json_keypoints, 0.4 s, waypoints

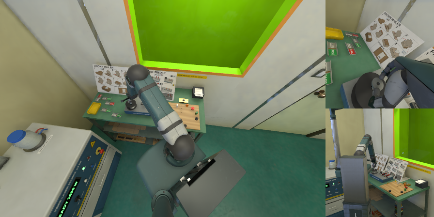R 688 28 990, 3 15 -99, 98 -19 0, 16, tips 17 22 106, 18 63 108, 6 44 65. Base. Head -35 56. Camera -2 132 1797, 46 -32 -83, -57 -82 0
{"arm": {"points": [685.0, 10.1, 1108.2, 670.7, 31.9, 989.7, 706.2, 24.9, 989.6], "thumb": [16.8, 22.4, 106.4], "index": [17.7, 63.1, 108.0], "middle": [6.5, 44.3, 64.6]}, "base": [0.0, 0.0, 0.000], "head": [-0.609, 0.976]}

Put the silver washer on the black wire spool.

{"arm": {"points": [686.0, 2.7, 1092.5, 676.4, 29.0, 974.7, 707.7, 21.2, 974.8], "thumb": [16.5, 24.2, 105.3], "index": [18.1, 59.1, 106.2], "middle": [6.5, 44.3, 64.5]}}
